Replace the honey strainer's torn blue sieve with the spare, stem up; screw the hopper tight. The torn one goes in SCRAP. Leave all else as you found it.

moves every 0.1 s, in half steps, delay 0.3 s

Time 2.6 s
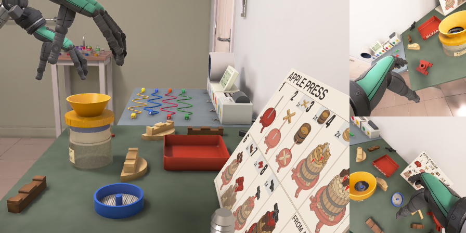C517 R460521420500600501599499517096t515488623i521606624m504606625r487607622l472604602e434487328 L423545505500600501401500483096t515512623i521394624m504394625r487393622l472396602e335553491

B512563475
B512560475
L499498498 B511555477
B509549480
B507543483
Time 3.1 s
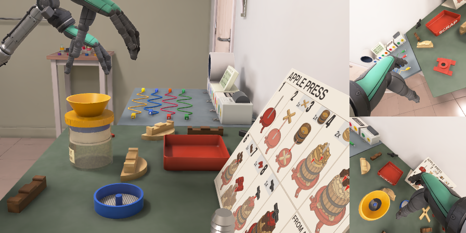C517 R464522443500600501600500508096t515488623i521606624m504606625r487607622l472604602e430487353 L435546530500600500400500493096t515512623i521394624m504394625r487393622l472396602e347553525

B506535486
B505526489
B503517493
hold
hold
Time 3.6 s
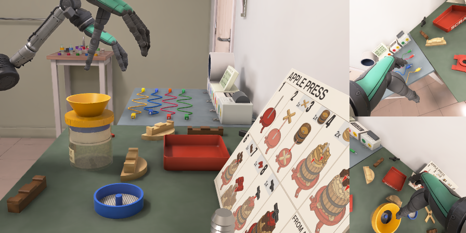C517 R469522458500600500600500501096t515488623i521606624m504606625r487607622l472604602e428487372 L445546547500600500400500499096t515512623i521394624m504394625r487393622l472396602e358553549

hold
hold
hold
hold
Lt500501500i500499500
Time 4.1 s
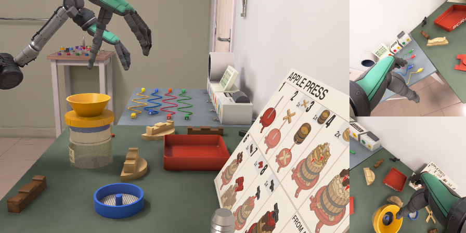C517 R469521459501600501600499500096t515488623i521606624m504606625r487607622l472604602e428487375 L446545548500600500400500500096t515512623i521394624m504394625r487393622l472396602e360553553

Lt500506498i500493497m500496498r500499499
Lt500514493i500484491m500489494r500492496l500496497
Lt502520487i500479485m500481487r500484490l499489492
Lt502518486i500483487m500481486r500482488l499485488
Lt497511490i500490490m500488490r500489491l498485486
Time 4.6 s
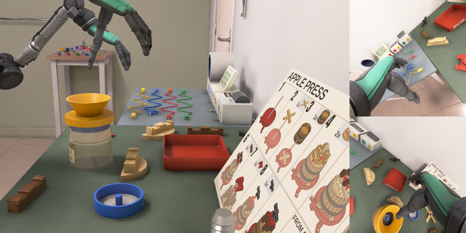C517 R469522459500600501600500500096t515488623i521606624m504606625r487607622l472604602e428487375 L447545549500600500400500500096t515515622i521392623m504391624r487392621l472395602e360553553

Lt498504495i500495494m500494494r500493494
Lt499501498m500498498r500494495
Li500499499
Rt500499500i500501500 Ll499497496
Rt500494498i500507497m500504498r500502499
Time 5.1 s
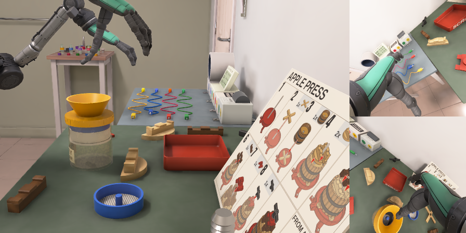C517 R469522459500600501600500500096t515488623i521606624m504606625r487607622l472604602e428487375 L447545549500600500400500500096t514536607i521371608m504371608r487373608l471380590e360553553

Rt500486493i500514492m500512493r500508496l500504497
Rt500481487i500521486m500519487r500514491l499511492 Ll499497496
Rt501482486i500519485m500518486r500515489l499515488
Rt499490491r500515488l498515486 Ll499497496
Rt500496496m500506495r500511491 Ll499497496
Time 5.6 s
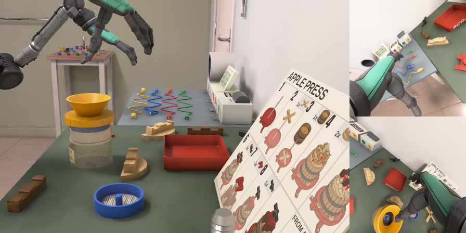C517 R469522459500600501600500500096t515478619i521614621m504614621r487612619l472606601e428487375 L447545549500600500400500500096t515536606i521370607m504370608r487369605l471379589e360553553

Rt500498498
Rl499504496 Ll499497496
R497506493506500499500t500506505i500494505m500495505r500494505l501495505 L499498489500512500500t500495505i500505505m500505505r500506505l501505506
R486522480517502499500t500512509i500489509m500489509r500488510 L501496469500538500500t500489509i500511509m500510509r500512509
R480534467526502499500t500512509i500489509m500488509r500489509 L503496444500566500500t500489509i500512509m500512509r500512509l501506505
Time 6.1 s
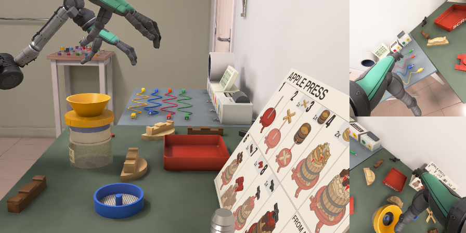C517 R469522459500600501600500500096t515464607i521630607m504630608r487630605l471620589e428487375 L447545549500600500400500500096t515536606i521370607m504370608r487369605l470379588e360553553

R477540460530502499500i500497501m500498500r500495504l500499500 L504494423500590500500t500492506i500507505m500506504r500505504
R475540461533502500500t500494496i500498501m500499501r500499501l500499500 L504494412500604500500t500497503i500501501m500501500r500503502
R474540463533502500500t500497498i500498502m500498502r500499501 L503492411500610500500t500493503i500507503m500503501
R475540465530502499500t500499499 L503492411498612501500t500504497i500501501m500502502e555440529
R477542464530502499500 L503494411498612501500t500501499
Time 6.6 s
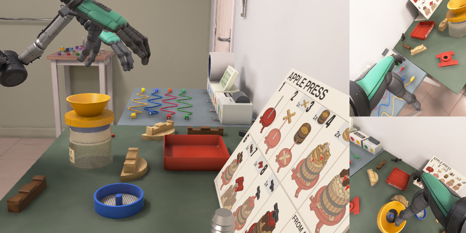C517 R465528454502598519600499499096t515476617i521619615m504620616r487619614l472614595e426493362 L447545536500600501413500549096t515524616i521382617m504381617r487381614l472388597e363551554

R477542464531502501500t500503501i500499500 L503494411498610501500t500492503i500504502m500503501
R477542464531504501500t500506503i500496501m500498500 L504492408498610501500t500501500i500499500m500499500e603460481
R475540465530504499500t500518507i500490504m500494502 L506492407498610501500t500501499i500499499m500499499e606450473
R475540465530502499500t500501501i500501500m500501500 L505492410500610500500t500504498e607444464
R476540467530502499500 L504492412500608500500e604446449
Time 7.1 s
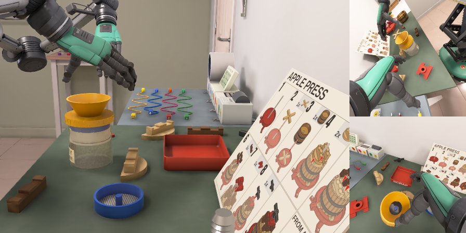C517 R459539446502589546600499497096t515475615i521616618m504617619r487618615l473612597e417506342 L448543513500600500493500600096t515519619i521386619m504384619r487382615l472388597e380539558

R479540470529502500500t500491497i500506497 L503492417500602500500e594440446
R482536475529502500500 L505494421500598500500m500500501e583418446
R482538480529502500500 L503496421501598502500e577394442
R485538483529502500500 L504494423501598502500e569378431
R487540486530500497500 L505494421501602502500e560368411
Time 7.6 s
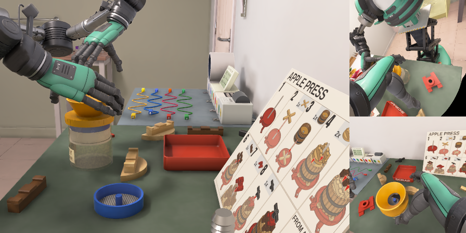C517 R454548438504574567600499494096t515477617i521616618m504618619r487618615l473612597e400515327 L450541490500600500577500564096t515523617i521383617m504382618r487382615l472388597e407525548

R490538492530500497500 L506492418500602500500e546372395
R490534498524500500500e461552496 L504494432500586500500e531400400
R494524501518500501500e458570504 L503494450500564500500e515432423
R498522501515500500500e455572508 L502496462500552500500e508454437
R499518503514500498500e459562510 L503496463500550500500e504460441
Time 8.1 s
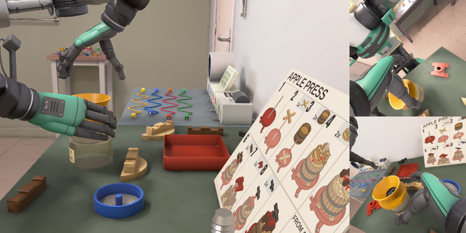C517 R451558435505554584600500494096t515476617i521617617m504618619r487618615l473612597e387521320 L451540469500600500598500480096t515523617i521383617m504382619r487382615l472388597e424495527

R499524503517502499500e457564516 L502498462500550500500e501464440
R498530505522502499500e452572524 L502496457500552500500e499468441
R498530505520500500500e454562525 L502496462500544500500e499476450
R499518503513500499500e473536517 L502496479500524500500
R501506502
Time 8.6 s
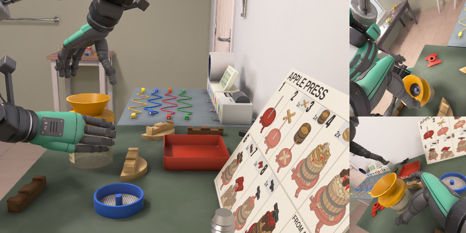C517 R450563436506541591600500494096t515476617i521617617m504618619r487618615l473612597e377538322 L451539458500600500578500437096t515523617i521383617m504382619r487382615l472388597e426482509

hold
hold
R503506521t500506503i500496503m500494503r500494504l500490507 L497516495t500496503i500504503m500506504r500504503l500511507
R508512541e509548538 L493532490
R511518552i500495503m500495503r500494503e506562552 L493542490t500496502i500504503m500506503r500504503
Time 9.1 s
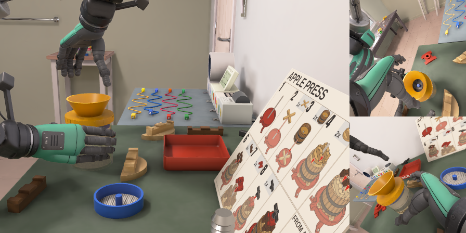C517 R451566436506534594600499494096t515476617i521617617m504618619r487618615l473612597e371546326 L452539454500600500567500426096t515523617i521383617m504382619r487382615l472388597e426479503

R511516552i500494504m500496503r500494503l500496502e504560556 L497540493t500497501i500505503m500506503r500505503l499503502
R507514543i500495503m500496502r500494503l500496502e502548547 L497534495t500495502i500506503m500506502r500505503l499505502
R504512531t500503502i500493504m500495503l500498501e500534538 L498526496500502500500t500496503i500506503m500505502r500505503l500505502
R501508522t500504503i500492503m500495502r500495501l500502499e497524528 L499518498t500496503i500505503m500505501r500505502l500503501
R500504515t500505502i500494501m500495501r500495500e495518522 L498512501t500496502i500504502r500505501l500503501
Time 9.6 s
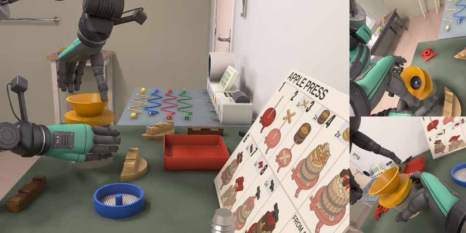C517 R453570447506534594600500494096t515483620i521611622m504611623r488610620l473601604e373556335 L451547452500600500567500426096t515518620i521389622m504391624r487388619l472402606e427482501

R498502510t500505501i500501499m500495500r500495500e494514516 L499508503t500499500i500504502m500505500r500505500l500507502
R501502506t500503501i500502499m500495500r500495500e492510512 L501504502i500505501m500505500r500505500l500510502
R502502504m500495500r500495500l499504498e494510511 L500504500i500505501m500505500r500505500l500508501
R502502504t499515505i500497501m500497501r500499500e494510511 Li500501500m500505500r500506500l500505500
Rt499532507i500489503m500493501r500498501l500501499 Li500499500m500505500r500506500l500504500
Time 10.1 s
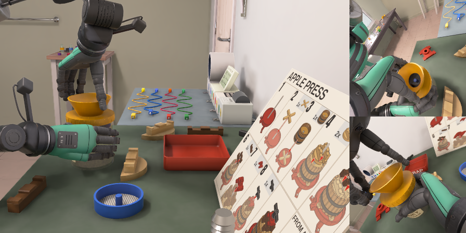C517 R453571452506534594600500494096t515483621i521606624m504603625r488602622l472602604e372563342 L451551452500600500567500425096t516515622i521397625m504399625r488397621l472411609e428484501

Rt500548505i499481504m500488501r500497501l500498501 L500502500m500505500r500506500l500505500
Rt500548504i499478504m500484501r500491501l500499501 Lm500505500r500506500l500505500
Rt500544502i499477504m500482500r500490502l500501499 Lm500505500r500506500l500504500
Rt499541501 Lm500505500r500506500l500505500
Rr500490502l500497502 Lm500505500r500506500l500505500
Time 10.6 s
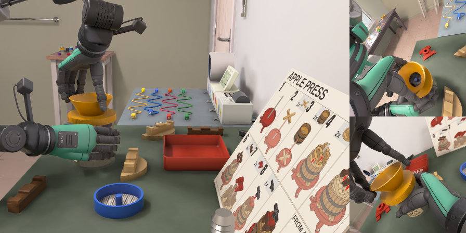C517 R453571452506534594600499493096t516493625i521606624m504604625r488603621l472603603e370565344 L451551452500600500567500425096t516515622i521397625m504406625r488406621l472421609e428484501

Rt499541501l500497502 Lm500505500r500505500l500505500
Lm500505500r500505500l500505500
Lt500493502i500505501m500502500r500497500l500495502
Rt498540501i500478504l500501499 Lt500476505i499513503m500505499l500480499
Lt501459503i499521503m500510498
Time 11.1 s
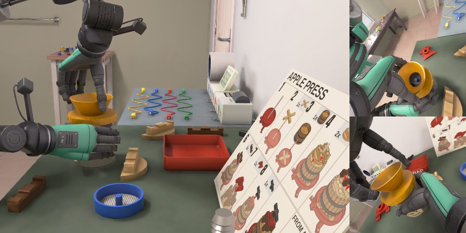C517 R453571452507534594600499493095t516494625i521605624m504603625r487602622l472600605e370565344 L451551452500600500567500425094t515515622i521397625m504413625r488415621l472429609e428484501

Lt501455502i499524503m500513498
L498500501500498500500t501455502i499527502m500518497l501497500
L498500501500484500500t501454502i499529500m501519497r500505500l500504501
L498500501500468500500
L500500500499446498500i499525500e501504513
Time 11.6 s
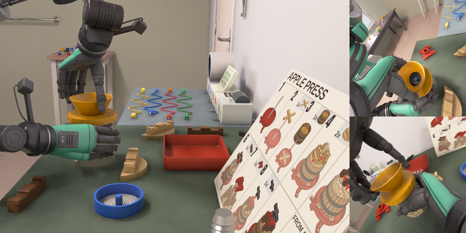C517 R453571452507534594600499493095t516494625i521604624m504603625r487602622l473597606e370565344 L451551451500600500567500425087t516509623i521400626m504413625r488411621l472410608e428484501

L499500498499428498500t504452502i499521501
Rt498539502m500483501 L502502499500410500500e499506531
L502502499500398500500
L500502500500392500500e488502565
L500504500497392499500e483512583
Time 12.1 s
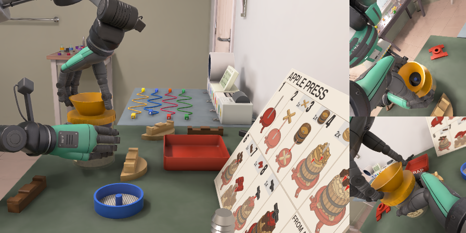C517 R453571452506534594600499494095t516493625i521604624m504603625r487602622l473597606e371565344 L451551451501600499591499459085t513510623i522405625m504414626r488416621l472414610e428485504

L501504502497392499500
L501504502497392499500
Rt498539502 L498506501500392500500t505452502i498522501e460510594
L498506501499392498500
L497506503499392498500e444482579
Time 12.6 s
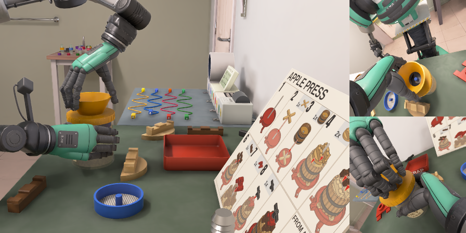C517 R453571452506534594600499494095t515492624i521603624m504602626r488601622l473597606e370564344 L452551451500600500587500550086t513510623i522405625m504414626r488416621l472414610e425487520

L497506503499392498500
L497506503499392498500e442444542
L497506503499398498500t506452502
L495504503499414498500e456410490
L495504503500432500500
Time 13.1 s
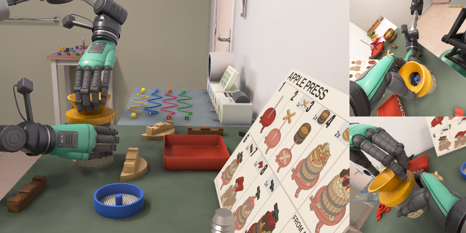C517 R453571452506534594600499494095t515492624i521602625m504601626r488600622l473597606e370565344 L453550452500600500509500600086t513510623i520405625m504414626r488416621l472414610e413484540

L496504502502444499500e468396435
L497504503502446499500e467400425
L495502504501448497500
L496502502499452498500e484460461
L496504502500454500500t505454502i500524501m500519496e496486482
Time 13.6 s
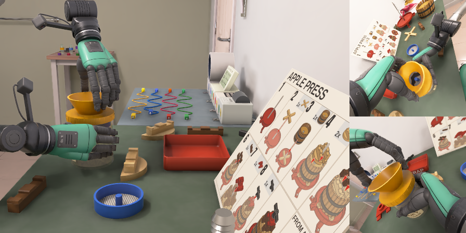C517 R453571452506534594600499494095t515492624i521602625m504601626r488600622l473597606e370564344 L453550452500600500446500584086t514510624i520404625m504414626r488416621l472414610e402463537

L498504501502456499500e509506500
L497504499501448497500e521526512
Rt499538502r500491501 L497502499501426497500e541544512
L496502500500404496500e557554495
L497502499500394496500t503455502
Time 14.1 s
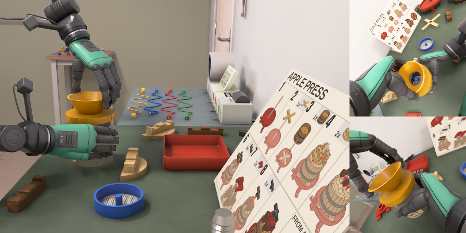C517 R453571452506534594600499494095t515492624i521602625m504601626r488600622l473597606e370565344 L453550453499600500416499554085t516509624i520404625m503414626r488416621l472414610e399454529

L497500499500392496500
L498500496500392496500
L499498498502392495500e535496400
L499498498503392497500t501455502e536512411
L499498498503392497500e539532427
